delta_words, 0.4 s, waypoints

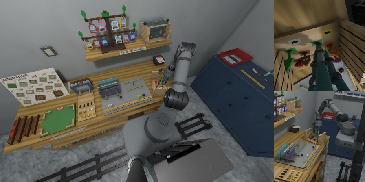R 283 789 591, -16 98 -15, 55 -4 -84, 11. Camera 863, 0 84 54, 100 0 0

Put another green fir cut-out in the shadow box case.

R left 1 down 2 tipaway 1 close 11
